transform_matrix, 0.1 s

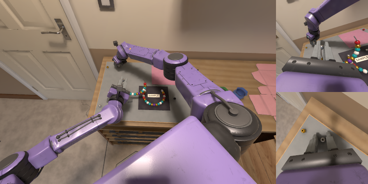R 738 -266 838, 49 9 -87, 18 -98 0, 30. L 492 -189 967, 74 -65 -15, -65 -64 -41, 13. Base. Head -32 58. Camera 108 -37 1504, 44 -28 -85, -54 -84 0
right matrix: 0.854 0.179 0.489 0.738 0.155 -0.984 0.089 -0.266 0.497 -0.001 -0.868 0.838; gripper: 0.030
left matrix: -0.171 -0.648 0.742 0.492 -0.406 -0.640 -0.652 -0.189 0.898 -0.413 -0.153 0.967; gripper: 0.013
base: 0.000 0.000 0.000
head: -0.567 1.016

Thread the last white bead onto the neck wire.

right matrix: 0.854 0.177 0.490 0.738 0.154 -0.984 0.088 -0.265 0.497 0.001 -0.868 0.828
left matrix: -0.171 -0.648 0.742 0.492 -0.404 -0.640 -0.653 -0.190 0.898 -0.412 -0.153 0.967; gripper: 0.000
